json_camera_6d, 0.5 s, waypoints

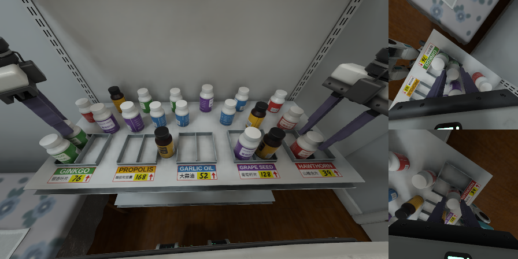R 321 21 346, -12 70 71, 39 68 -62, 45. L -368 -12 364, 0 67 74, -70 -53 48, 44. Base. Head -3 48. Camera 350, 0 -67 -74
{"right": {"position": [0.321, 0.021, 0.346], "rotation": [0.913, -0.205, 0.352, 0.391, 0.685, -0.615], "gripper": 0.045}, "left": {"position": [-0.368, -0.012, 0.364], "rotation": [-0.714, 0.521, -0.469, -0.701, -0.530, 0.478], "gripper": 0.044}, "base": [0.000, 0.000, 0.000], "head": [-0.056, 0.838]}

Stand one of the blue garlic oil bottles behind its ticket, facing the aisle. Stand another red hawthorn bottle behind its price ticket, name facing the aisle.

{"right": {"position": [0.321, -0.005, 0.325], "rotation": [0.914, -0.210, 0.347, 0.391, 0.683, -0.617], "gripper": 0.057}, "left": {"position": [-0.362, -0.035, 0.341], "rotation": [-0.714, 0.521, -0.468, -0.700, -0.530, 0.478], "gripper": 0.055}, "base": [0.000, 0.000, 0.000], "head": [-0.058, 0.837]}
